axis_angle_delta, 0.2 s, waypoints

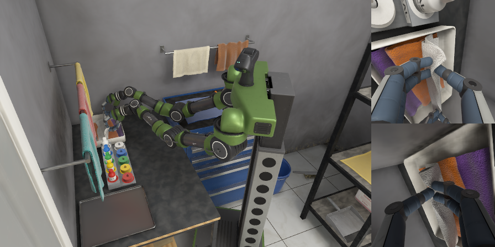R 907 -293 102, 52 14 -84, -81 -22 -54, 0, tips 0 -6 141, 12 6 143, -12 6 144. L 818 -131 101, 55 16 -82, 79 23 57, 1, tips 0 9 143, 12 -9 144, -12 -8 144. Base. Camera 104 1129 1104, 15 -80 -58, -98 -18 0

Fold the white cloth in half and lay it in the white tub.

right position: 1.0 0.6 1.4; rotation: 0.28 -0.94 0.22 5.7; thumb: 0.0 2.3 -1.4; index: 0.0 -1.7 -0.9; middle: 0.0 -1.9 -1.0
left position: 1.4 0.8 1.4; rotation: 0.28 -0.96 0.03 7.4; gripper: 0.0; thumb: 0.0 -2.5 -1.5; index: 0.0 2.0 -1.0; middle: 0.0 1.7 -0.9
base: 0.0 0.0 0.0
